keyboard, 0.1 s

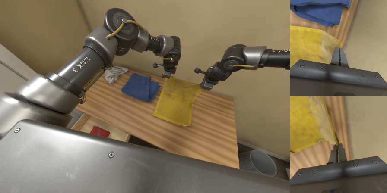R 386 499 430, 17 91 39, 36 -42 83, 4. L 166 500 525, 17 91 39, 36 -42 83, 3. Base. Head 12 56. Camera 1533, 0 83 56, 100 0 0

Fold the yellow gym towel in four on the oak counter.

R> a2 f2 s4 x4 L> a3 f2 s7 x2
